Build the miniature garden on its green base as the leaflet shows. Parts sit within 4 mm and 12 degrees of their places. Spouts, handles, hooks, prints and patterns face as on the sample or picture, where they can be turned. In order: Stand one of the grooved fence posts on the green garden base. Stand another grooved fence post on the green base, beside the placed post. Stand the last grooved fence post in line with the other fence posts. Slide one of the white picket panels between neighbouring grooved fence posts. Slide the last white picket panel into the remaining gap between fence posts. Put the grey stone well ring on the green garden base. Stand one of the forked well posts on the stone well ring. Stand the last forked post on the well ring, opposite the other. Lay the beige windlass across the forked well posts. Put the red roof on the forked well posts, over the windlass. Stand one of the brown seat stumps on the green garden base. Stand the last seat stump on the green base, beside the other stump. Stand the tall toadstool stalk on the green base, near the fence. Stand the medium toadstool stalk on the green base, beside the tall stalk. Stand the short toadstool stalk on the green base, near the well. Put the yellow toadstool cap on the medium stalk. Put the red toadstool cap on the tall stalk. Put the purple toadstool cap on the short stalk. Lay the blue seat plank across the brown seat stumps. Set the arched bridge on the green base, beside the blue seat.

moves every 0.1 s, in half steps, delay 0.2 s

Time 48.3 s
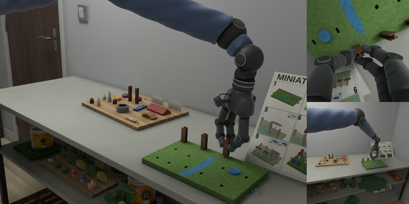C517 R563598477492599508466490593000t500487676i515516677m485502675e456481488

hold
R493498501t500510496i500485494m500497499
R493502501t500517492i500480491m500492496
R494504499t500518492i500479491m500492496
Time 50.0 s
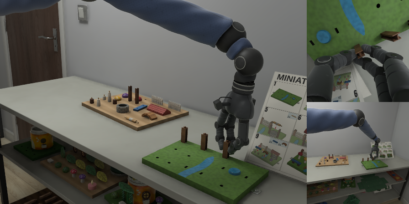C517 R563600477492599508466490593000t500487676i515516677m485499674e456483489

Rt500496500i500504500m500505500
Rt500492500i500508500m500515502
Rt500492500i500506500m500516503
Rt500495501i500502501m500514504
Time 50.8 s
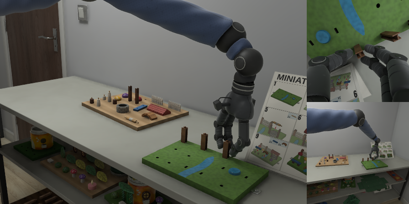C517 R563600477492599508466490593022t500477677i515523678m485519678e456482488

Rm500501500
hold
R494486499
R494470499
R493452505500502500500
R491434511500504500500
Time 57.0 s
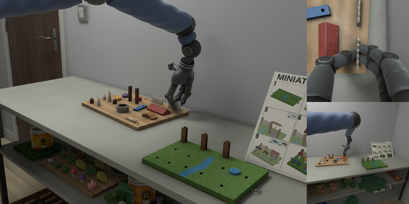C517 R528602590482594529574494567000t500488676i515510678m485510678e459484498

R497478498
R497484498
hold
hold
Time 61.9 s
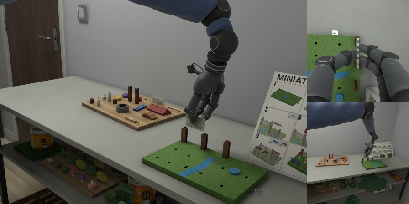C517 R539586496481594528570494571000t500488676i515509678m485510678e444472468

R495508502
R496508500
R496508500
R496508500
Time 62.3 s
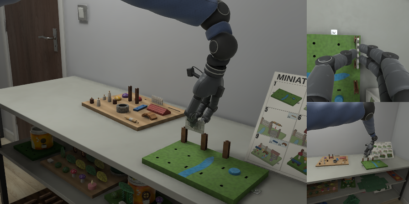C517 R539588496481594528570494571000t500488676i515509678m485510678e445474467

R496504500
hold
hold
R494504499
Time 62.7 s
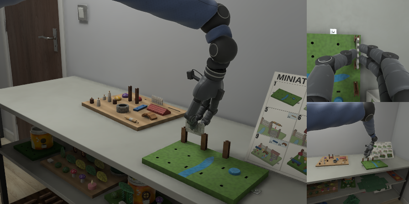C517 R539590496481594528570494571000t500488676i515509678m485510678e445475467

R494512499
R496520500m500491496
R496522500
R496524500
R496522500
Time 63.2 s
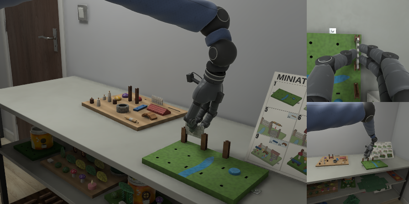C517 R539594496480594528570494571000t500488676i515509678m485510678e446478467

R494518499
R494514499
R496510500
R496506500
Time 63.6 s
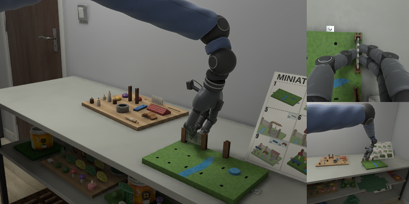C517 R539599496480594528570494571000t500488676i515509678m485510678e446481466

hold
hold
Rt500506497i500495498m500496498
Rt500501500i500499500m500499500
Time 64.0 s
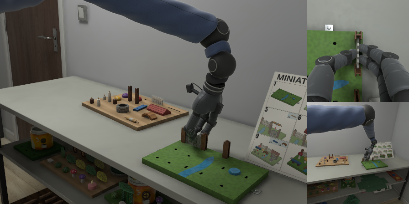C517 R539600496481594528570494571000t500488676i515509678m485510678e446481466

Rt500498500i500502500m500501500
Rt500497500i500503500m500503500
Rt500496500i500504500m500504500
R496498500t500494500i500508500m500507500
Rm500505500
Ri500505500
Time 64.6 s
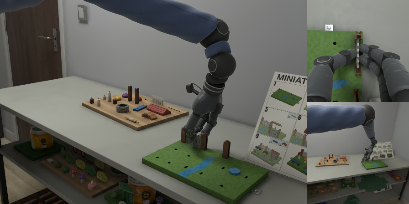C517 R539601496481594528570494571007t500484677i515513678m485514678e446482466

hold
Rm500501500
hold
hold
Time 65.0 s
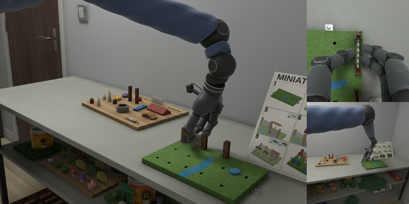C517 R539601496481594528570494571016t500480677i515519678m485518678e446482466

hold
hold
R494480499
R495462502
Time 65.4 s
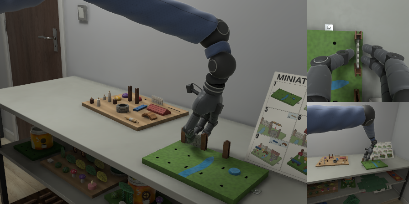C517 R539601496481594528570494571016t500480677i515519678m485518678e446482466

R492444509
R486440524
R479448557
R472462587502502501500
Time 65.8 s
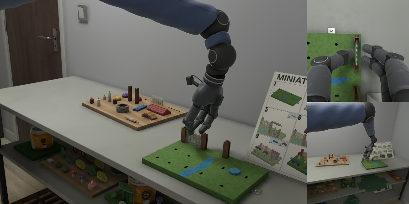C517 R539591498481594528570493571016t500480677i515519678m485518678e445476466

R467476603e508502511
R468484606
R469490604500502500500
R469490604
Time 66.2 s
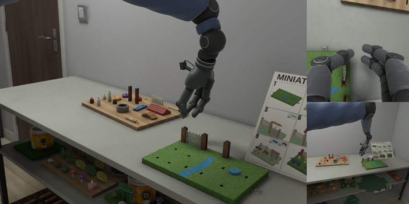C517 R533586519481594528571494570016t500480677i515519678m485518678e444473466

R467492603
R466494605502502501500
R467494603e524534527
R469494604e525536530
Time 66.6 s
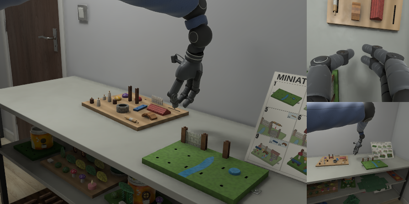C517 R527585542481594528572494569016t500480677i515519678m485518678e446477467

R468496601502502501500e525538533
R470498598e527548534
R474498584e524544532
R477498570e518518533
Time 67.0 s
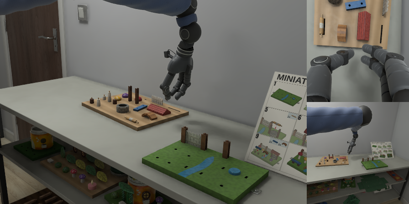C517 R521585564481594528572495569016t500480677i515519678m485518678e450484473

R479496562e511478538
R477494565500502500500e506446547
R474496575e505436560
R474498584503502499500e506432572
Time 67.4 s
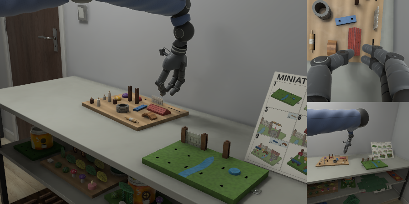C517 R517585579481594527573495568016t500480677i515519678m485518678e453480481

R473502593e509452574
R471504596503502499500e513476571
R474510587e516500562
R478512568e513504551
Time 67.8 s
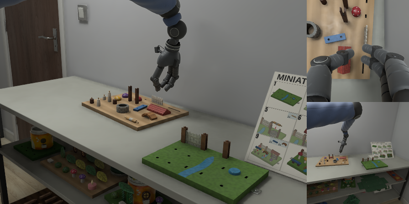C517 R511587600481594527573495568016t500480677i515519678m485518678e454468497

R486520541e511512534
R493526517e512522520
R496524503
R497514498
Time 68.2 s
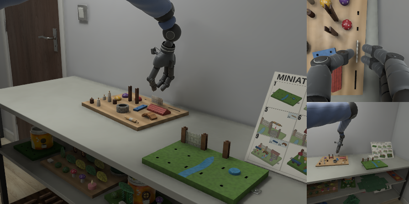C517 R509592610481594528574495567016t500480677i515519678m485518678e456469504

R497504498
R497498501500500500500
hold
hold
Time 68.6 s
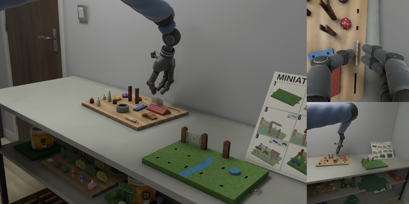C517 R509594610481594528574494567016t500480677i515519678m485518678e457470504

R497506496
R497516496
R498526499
R500530500
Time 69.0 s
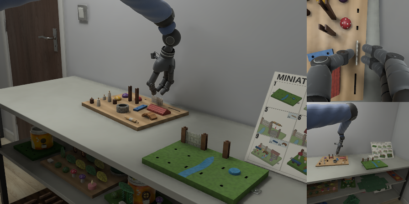C517 R509597610481594528574495567016t500480677i515519678m485518678e457471505

R499528497
R498520499
R497510498
R497504498
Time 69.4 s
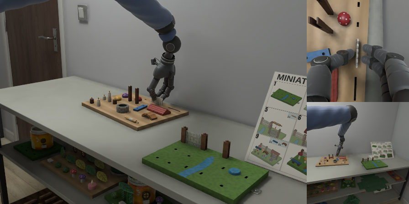C517 R509603610481594528574495567016t500480677i515519678m485518678e458474506

hold
hold
Rt500504500i500495500m500496500
Rt500505500i500494500
Rt500505500i500494500m500496500
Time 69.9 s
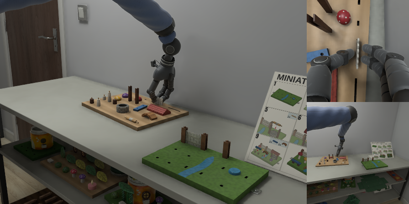C517 R509604610481594528574495567016t500480677i515519678m485518678e458475506

Rt500505500i500494499m500495500
Rt500505500i500494499
Rt500505500i500494500m500495500
Rt500500499i500499500m500495500
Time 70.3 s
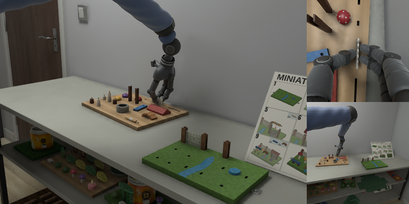C517 R509604610481594528574495567004t500486677i515512678m485513678e458475506

Rt500502499i500499499m500499500
Rt500506497i500496497m500497498
Rt500512496i500493497m500495497
Rt500514494i500490496m500492496
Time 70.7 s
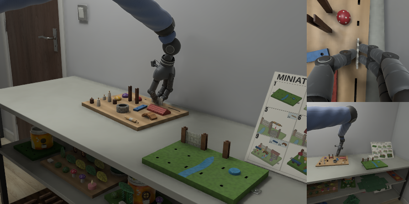C517 R509604610481594528574495567002t500486677i515511678m485511678e458475506

R498490499t500512495
R498482499
R496476500
R496472500
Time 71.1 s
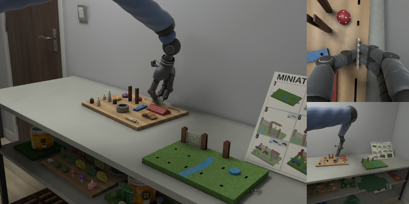C517 R509603610481594528574495567000t500489676i515510678m485511678e458474506

R498474499
R498478499
R497486498
R497492498
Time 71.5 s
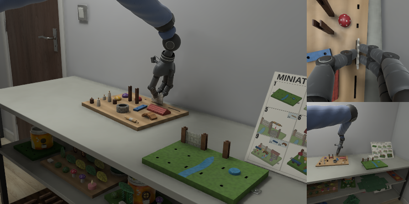C517 R509599610481594528574494567000t500489676i515510678m485511678e457472505

hold
hold
R498482495
R501466489
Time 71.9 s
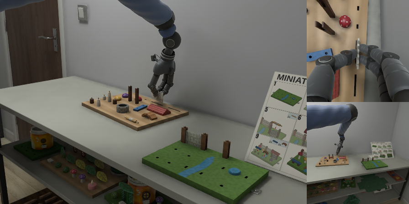C517 R509598610481594528574495567000t500489676i515510678m485511678e457472505

R507454472
R513452452
R521456429
R527462414500498500500
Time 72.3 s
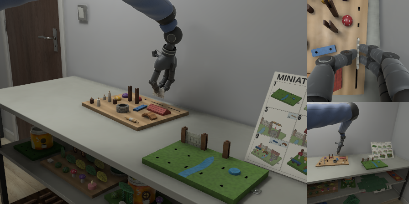C517 R511590604481594529574494567000t500489676i515510678m485511678e455470499

R531470403e488494464
R532476401
R531482400497498501500
R532486399
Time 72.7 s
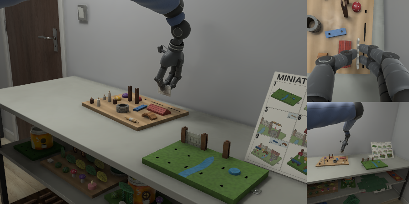C517 R518584585481594529573494568000t500489676i515510678m485511678e452469487

R532488399498498499500
R532490399
R532492399498498499500
R532494399e496488500
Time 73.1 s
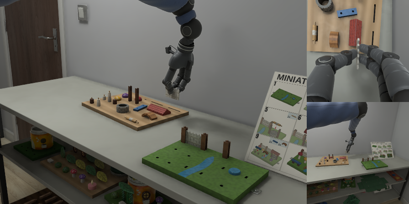C517 R526582563481594529573494569000t500489676i515510678m485511678e449469479

R531496400498498499500
R532496399498498499500
R532496399498498499500
R532496399498498499500
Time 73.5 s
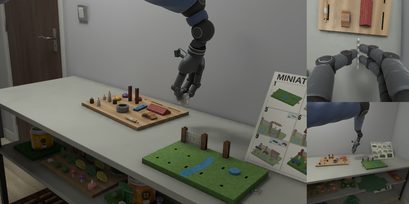C517 R533581541481594529572494569000t500489676i515510678m485511678e446466477

R531498400
R529498399498498499500
R529498399
R532498399498498499500
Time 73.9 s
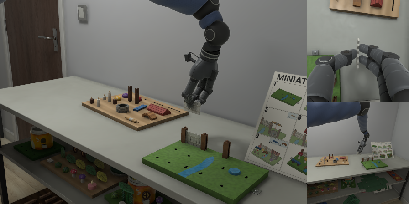C517 R541581519480594528571493570000t500489676i515510678m485511678e447466477

R531498400
R530500402498498499500
R524500412
R519500426
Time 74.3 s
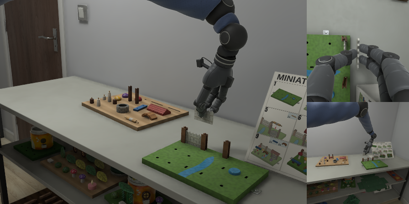C517 R549582498480594528570493571000t500489676i515510678m485511678e450469482

R514498442498498499500
R509500455
R505502471
R500502484
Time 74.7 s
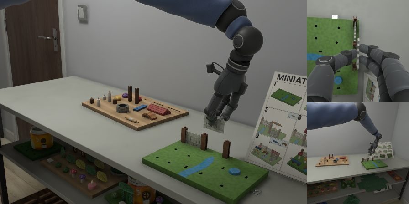C517 R553582484480594527569494572000t500489676i515510678m485511678e453474486

R497500494
hold
hold
hold
hold
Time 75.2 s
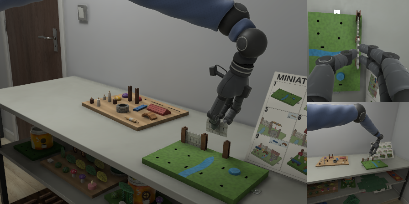C517 R554583482480594527569494572000t500489676i515510678m485511678e453475486

hold
R495496502
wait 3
R494502503
R494506506
R495508504501498498500
R495506502
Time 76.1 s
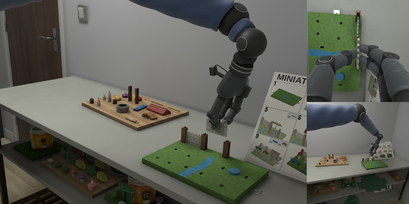C517 R554584483480594527569494572000t500489676i515510678m485511678e453476486

R495506502
R496508500
R496508500
R493508501
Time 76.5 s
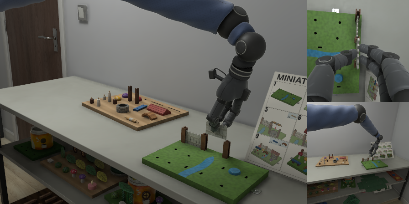C517 R554586483480594527568493573000t500489676i515510678m485511678e454477485

R493508501
R496508500
hold
hold
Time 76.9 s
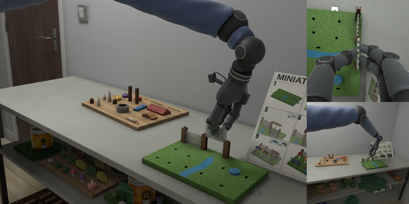C517 R554589483480594527568493573000t500489676i515510678m485511678e454479485

R493496501
hold
hold
R495504502
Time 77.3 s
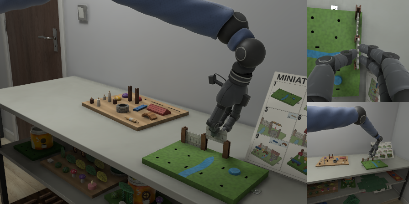C517 R554590483480594527568493573000t500489676i515510678m485511678e454479485

R496510500
R494518499500502500500
R494522499
R494524499
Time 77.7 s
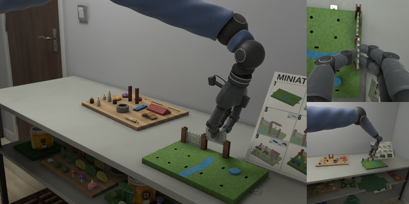C517 R554592483480594527568493573000t500489676i515510678m485511678e454481485

R494520499
R493518501
R493514501
R494510499
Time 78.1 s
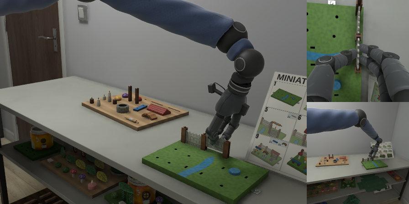C517 R554598483480594527569494572000t500489676i515510678m485511678e455484484

R494504499
hold
hold
Rt500505498i500495498m500496498
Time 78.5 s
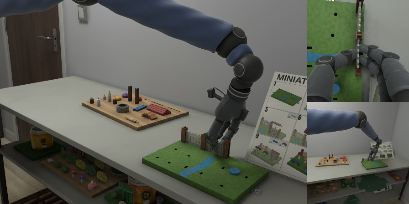C517 R554600483480594527569494572000t500489676i515510678m485511678e455485484

Rt500499500i500499500m500499500
Rt500498500i500502500m500501500
Rt500497500i500503500m500503500
R493498501t500497500i500504500m500504500
Rt500494500i500506500m500507500
Rm500505500
